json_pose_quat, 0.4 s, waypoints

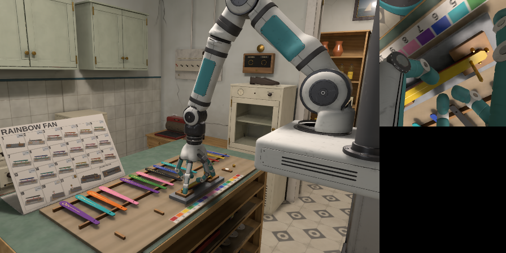R 476 23 61, 1 -1 -100, 100 3 1, 25, tips 0 -21 132, 97 -31 141, 12 16 132, -12 16 132, -95 -31 142. Base. Camera -70 803 480, 58 -79 -21, -81 -59 2
{"arm": {"position": [0.476, 0.023, 0.061], "rotation": [0.006, 0.697, 0.717, -0.001], "gripper": 0.025, "thumb": [0.000, -0.021, 0.132], "index": [0.097, -0.031, 0.141], "middle": [0.012, 0.016, 0.132], "ring": [-0.012, 0.016, 0.132], "little": [-0.095, -0.031, 0.142]}, "base": [0.000, 0.000, 0.000]}

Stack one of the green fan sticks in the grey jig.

{"arm": {"position": [0.490, 0.028, 0.100], "rotation": [0.008, 0.650, 0.760, -0.001], "gripper": 0.030, "thumb": [0.000, -0.022, 0.132], "index": [0.111, -0.036, 0.131], "middle": [0.014, 0.018, 0.132], "ring": [-0.014, 0.018, 0.132], "little": [-0.112, -0.036, 0.129]}}
